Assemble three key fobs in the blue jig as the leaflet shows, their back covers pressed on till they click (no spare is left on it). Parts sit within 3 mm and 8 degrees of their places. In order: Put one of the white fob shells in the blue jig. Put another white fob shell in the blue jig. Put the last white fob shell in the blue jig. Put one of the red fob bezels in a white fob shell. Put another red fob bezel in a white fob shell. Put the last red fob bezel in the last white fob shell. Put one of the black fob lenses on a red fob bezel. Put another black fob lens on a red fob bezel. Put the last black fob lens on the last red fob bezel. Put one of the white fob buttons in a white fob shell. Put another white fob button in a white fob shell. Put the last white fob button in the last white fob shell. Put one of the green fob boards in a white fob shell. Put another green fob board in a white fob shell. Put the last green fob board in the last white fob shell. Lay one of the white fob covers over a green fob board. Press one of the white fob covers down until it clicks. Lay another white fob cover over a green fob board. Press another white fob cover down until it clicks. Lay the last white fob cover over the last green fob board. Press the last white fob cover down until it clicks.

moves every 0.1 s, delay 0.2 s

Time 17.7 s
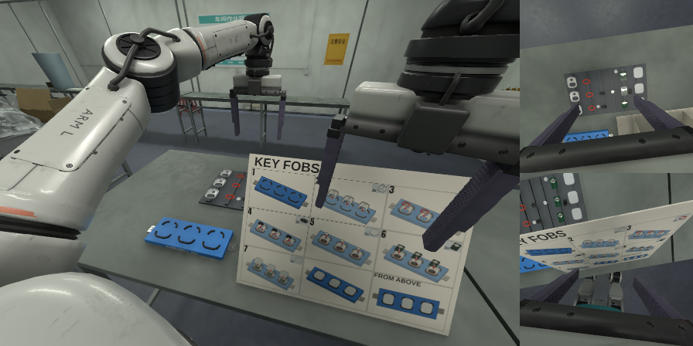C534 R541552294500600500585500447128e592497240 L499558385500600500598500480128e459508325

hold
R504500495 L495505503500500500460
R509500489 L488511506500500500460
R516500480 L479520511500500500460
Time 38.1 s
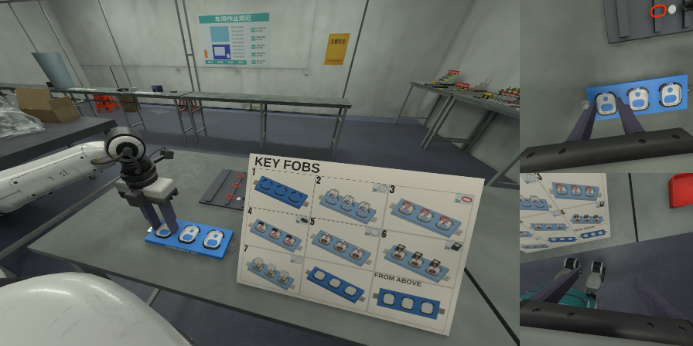C534 R575552252500600500585500447128e620508197 L433608332500600500598500478048e376553284

L500492500
L503485502500500500497
L514483512
L526483523
L537490532
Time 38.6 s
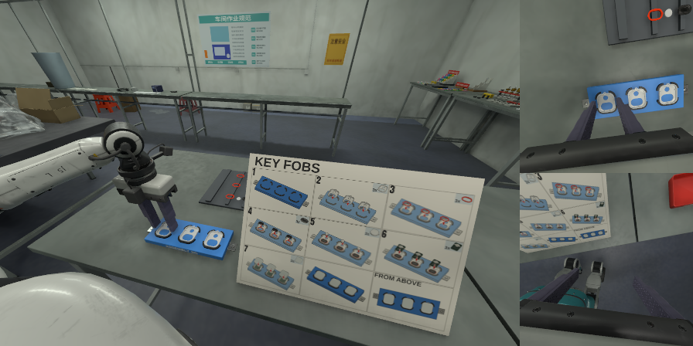C534 R575552252500600500585500447128e620508197 L433604332500600500598500478048e377553285

L545497538
L548500541e538467545
L547500541e542470540
L543500537e542477533
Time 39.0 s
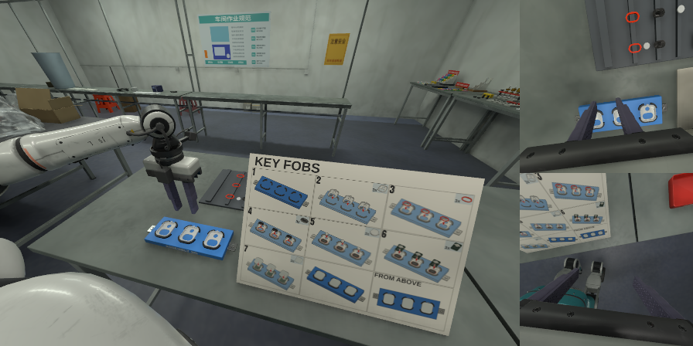C534 R575552252500600500585500447128e620508197 L448599346500600499598500478045e387539304

L539502533e539484526
L531505527
L522509521
L512511511
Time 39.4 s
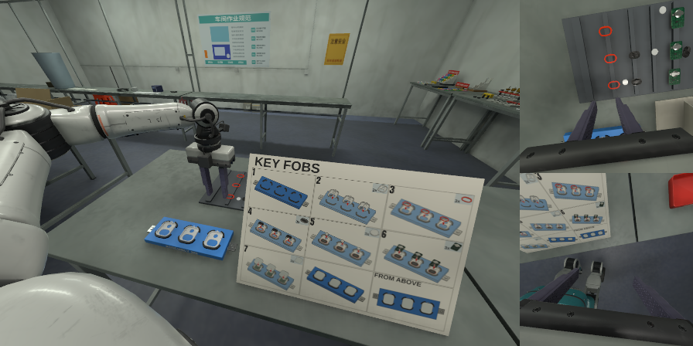C534 R575552252500600500585500447128e620508197 L468600362500600499598500478045e406529320

L504510504
L500506501
L499503500501500500500
hold
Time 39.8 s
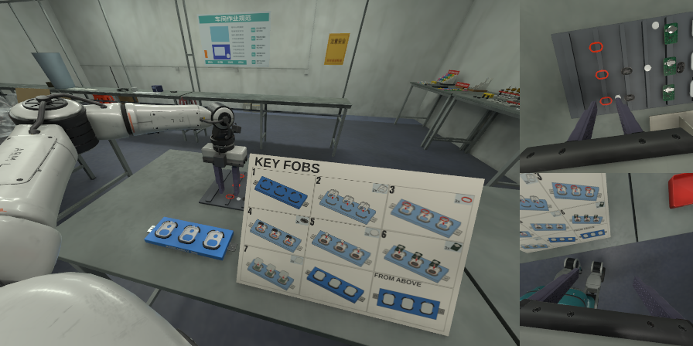C534 R575552252500600500585500447128e620508197 L474604368500600499598500478045e414528324

hold
L500499500
hold
hold
hold
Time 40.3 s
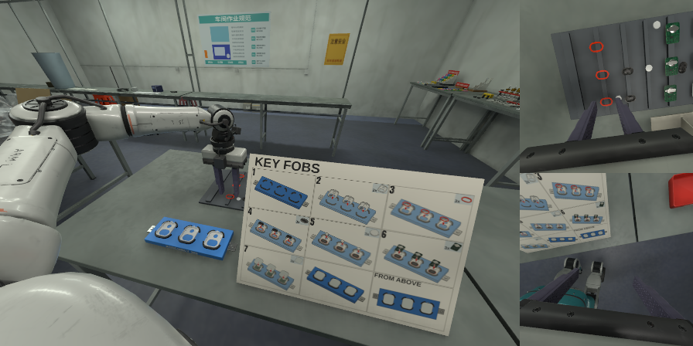C534 R575552252500600500585500447128e620508197 L474605368500600500598500478045e413529324

L500505500
L500509500
L500509500
L500507500500501500486
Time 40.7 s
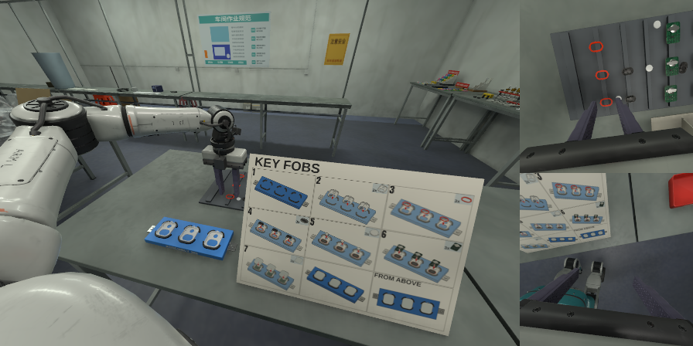C534 R575552252500600500585500447128e620508197 L474606368500600500598500478045e413529324

L500504500
hold
hold
hold
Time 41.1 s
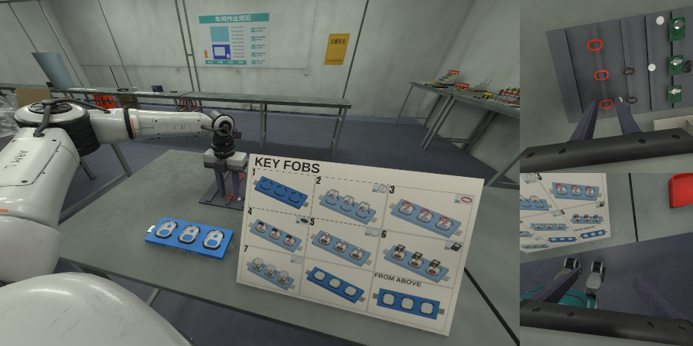C534 R575552252500600500585500447128e620508197 L474608368500600500597500477032e414530325

hold
L500499500
L500493500
L499486498
L493481488
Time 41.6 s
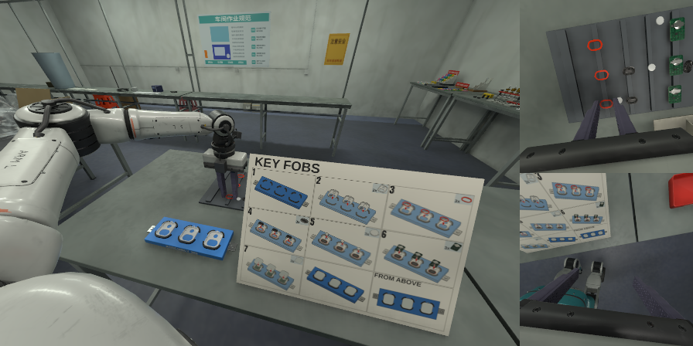C534 R575552252500600500585500447128e620508197 L474608368500600500597500477031e414530325

L491484484
L495493491
hold
L500501500
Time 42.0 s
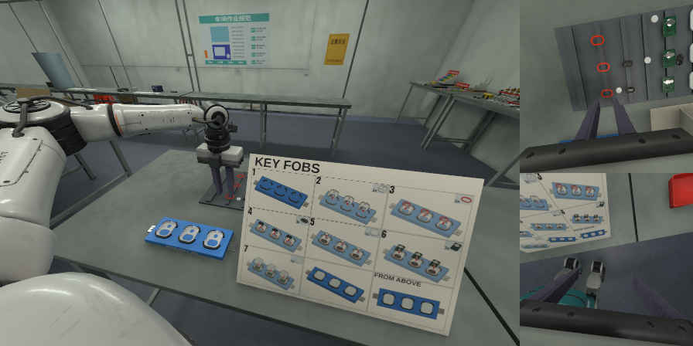C534 R575552252500600500585500447128e620508197 L472601363500600501597500477031e409529322

hold
L501500501500500500514
L503501504
L504503508
L505505511
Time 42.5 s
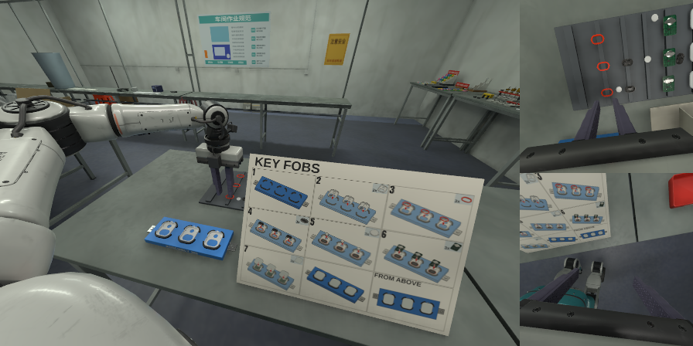C534 R575552252500600500585500447128e620508197 L472601363500600500597500477031e409529322

L506506510
L503506506
L501505502
L500503500
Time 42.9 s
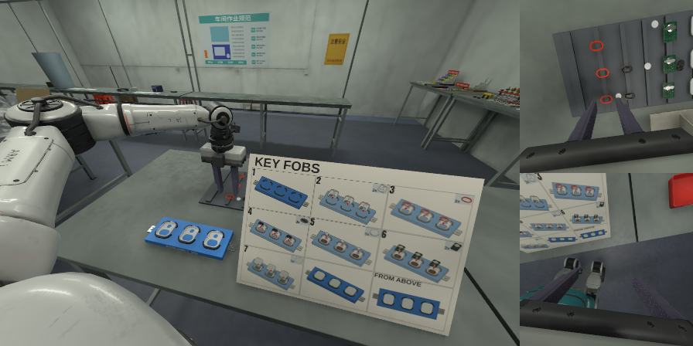C534 R575552252500600500585500447128e620508197 L474603367500600500597500477045e413529324

hold
hold
hold
hold
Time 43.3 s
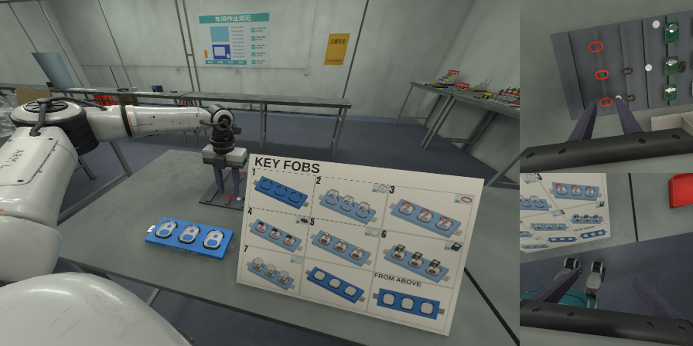C534 R575552252500600500585500447128e620508197 L474605368500600500597500477045e413529324

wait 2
L500504500
L499508500
L499510500
L500508500499500499486
L500504500
L500501500500500500500
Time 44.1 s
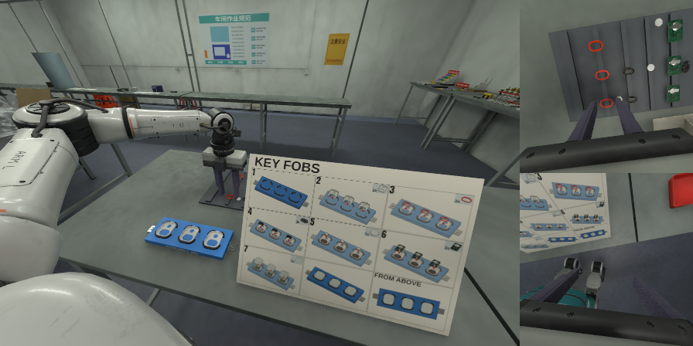C534 R575552252500600500585500447128e620508197 L474607368500600500597500477045e413530324

hold
hold
hold
L500499500
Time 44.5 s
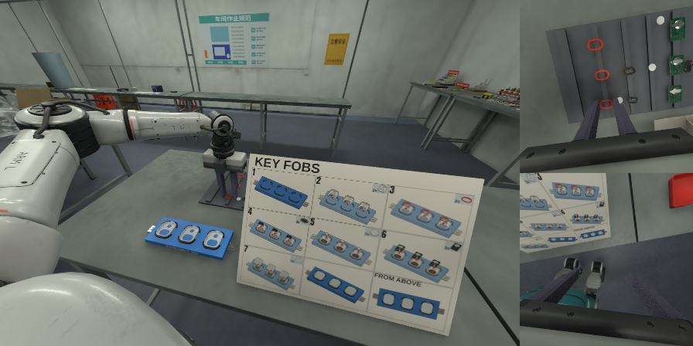C534 R575552252500600500585500447128e620508197 L474608368500600500597500477032e413531325

L500493500
L499486498
L493481488
L486480476
L479486462
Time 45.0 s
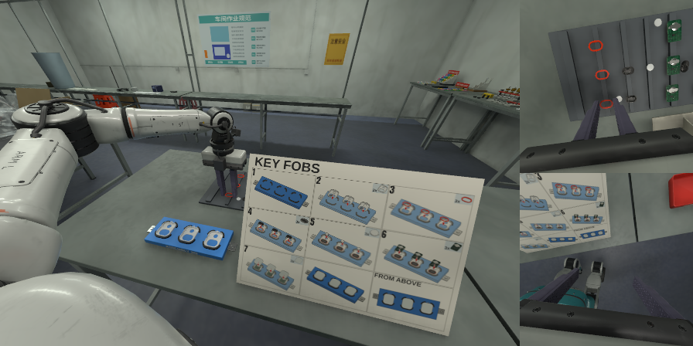C534 R575552252500600500585500447128e620508197 L474605367500600500597500477032e413530324

L474495452
L471499448
L471501449
L474502453499499500500
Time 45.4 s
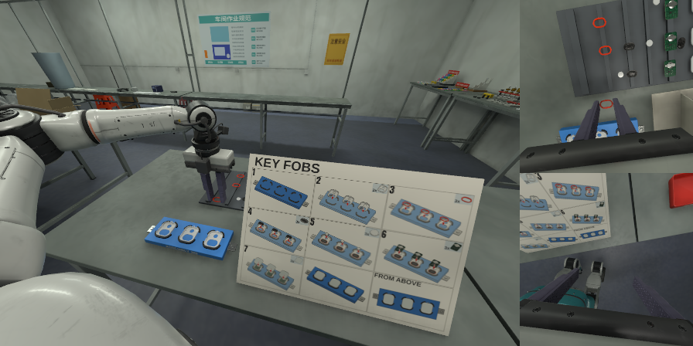C534 R575552252500600500585500447128e620508197 L465599352500600500597500477032e399532315

L478504459
L484508469
L488513479
L494514489
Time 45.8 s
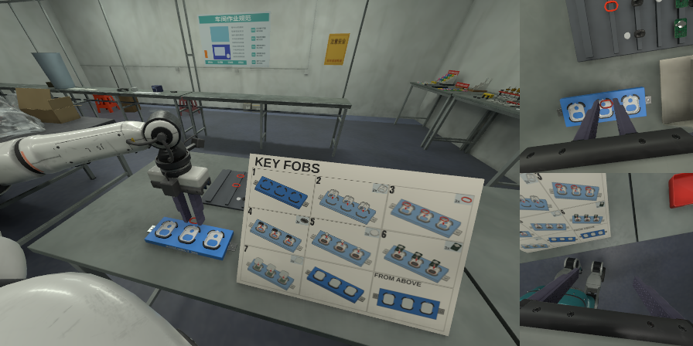C534 R575552252500600500585500447128e620508197 L454600331501600501598499478032e385542301

L498511496
L500506500
L500502500
hold
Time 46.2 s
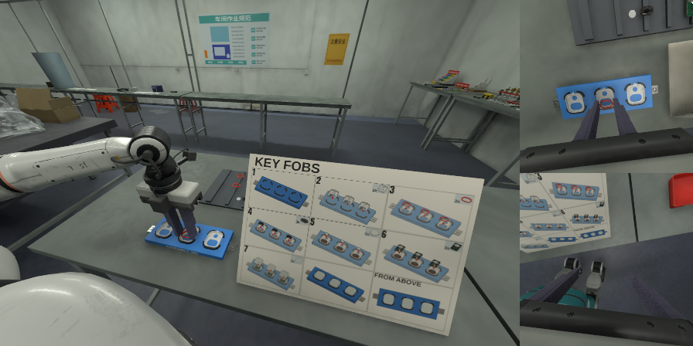C534 R575552252500600500585500447128e620508197 L451605325501600500598499478032e381545296

hold
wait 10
L500502500
L500503500
hold
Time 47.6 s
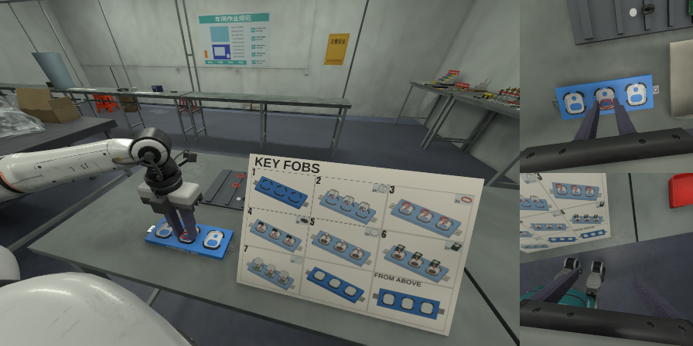C534 R575552252500600500585500447128e620508197 L451606325501600500598499478032e381545296

L500501500
hold
L499501500500500500505
hold
L500500500
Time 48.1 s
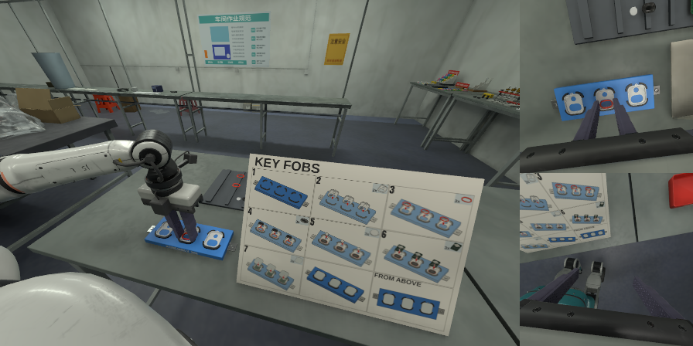C534 R575552252500600500585500447128e620508197 L451607325501600500598499478032e381545296

hold
L500499500
L500493500
L502486503501499500500
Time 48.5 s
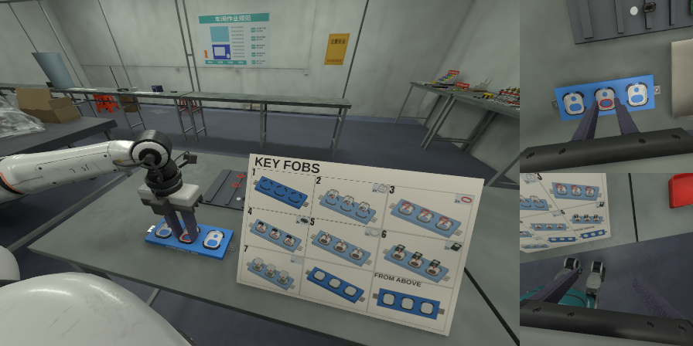C534 R575552252500600500585500447128e620508197 L451607325501600500598499478037e381545296

L508484516500492500500
L514486530500484501500
L520491543500479501500e525478531
L524497551500477500500e529476532
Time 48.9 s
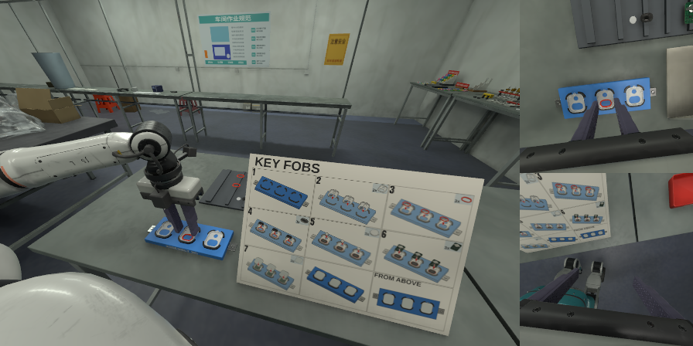C534 R575552252500600500585500447128e620508197 L452602328501600500599499483037e383543299

L525499554500475500500e535476532
L525500555501474500500e538481530
L525500555501474499500e540484527
L525501554501474499500
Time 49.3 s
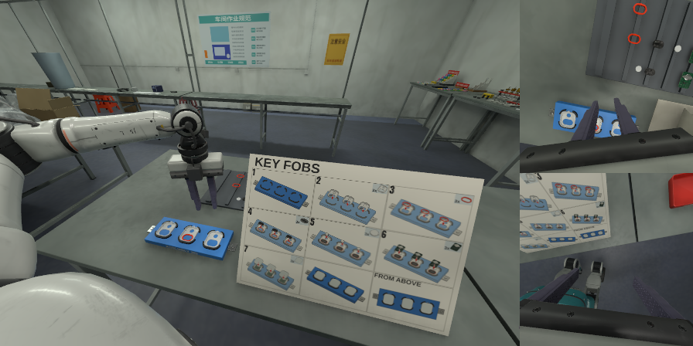C534 R575553252500600500585500447128e620508197 L462600349500600499598501518037e396533313

L523501550501475500500
L520502543501477500500
L516505534502480500500
L511509526502483500500
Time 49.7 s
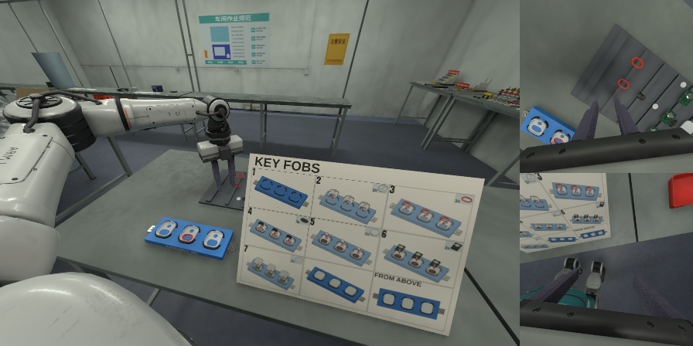C534 R574552252500600500585500447128e620508197 L472599373500600499584501555037e415527325

L506511514501490500500
L502511505
L499507501
L499502500
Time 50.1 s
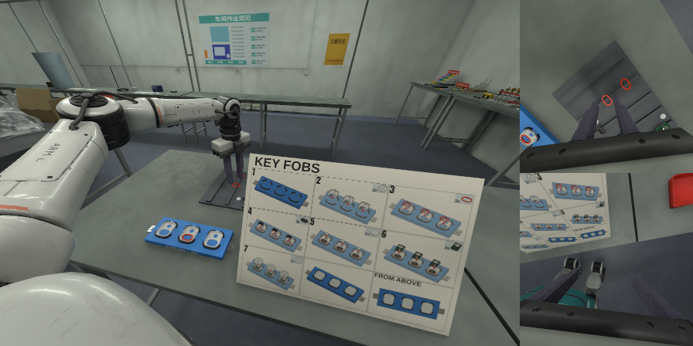C534 R574552252500600500585500447128e620508197 L478603384500600499568501574037e427528329

hold
hold
hold
hold
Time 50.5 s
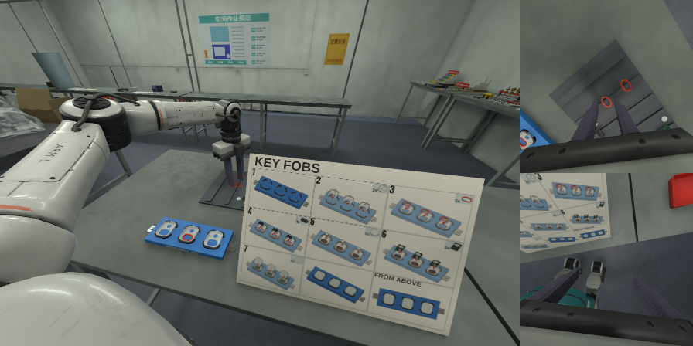C534 R575552252500600500585500447128e620508197 L478604384500600500568500574037e427529330

hold
L500505500
L500509500
L500510500
L500507500500500500487
L500504500
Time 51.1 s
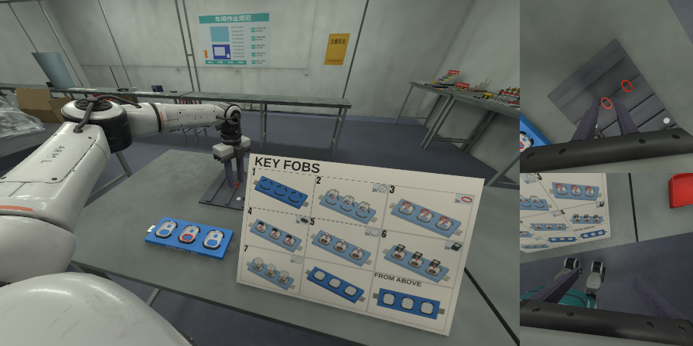C534 R575552252500600500585500447128e620508197 L478607384500600500568500574037e427530330

hold
hold
hold
hold
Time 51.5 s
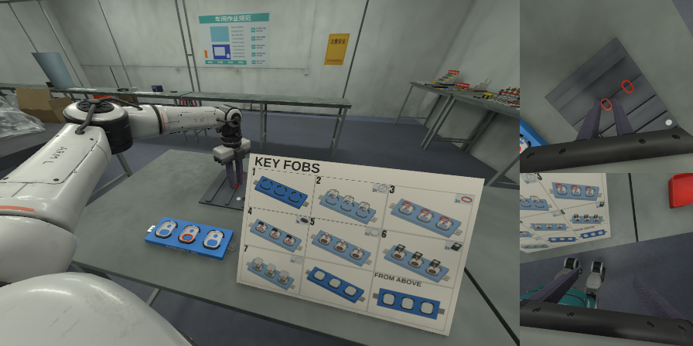C534 R575552252500600500585500447128e620508197 L478608384500600500568500574027e427531330

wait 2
L500499500
L500493500
L500485498
L498480486
L496480470
L493487455e468490486
